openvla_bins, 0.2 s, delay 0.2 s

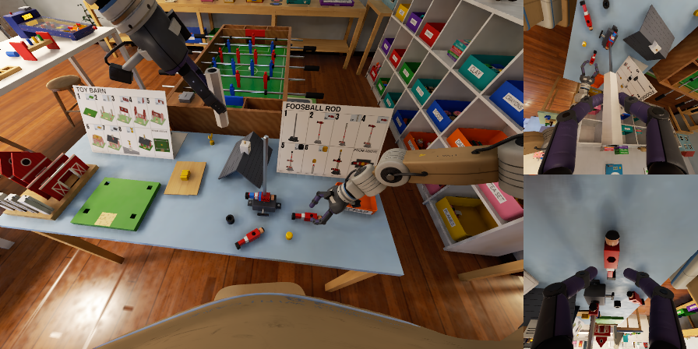R 186 136 680, -44 51 74, -10 79 -61, 39, tips 0 -28 146, 0 27 146. L -82 -135 350, 43 37 82, -41 -73 55, 15, tips 0 16 146, 0 -15 146. Base. Head -3 52. Camera 678, 0 -61 -79

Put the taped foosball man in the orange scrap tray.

97 113 132 128 128 128 78 128 128 128 128 128 128 126 128 128 128 128 128 0 128 128 128 128 128 128 128 128 128 128 128
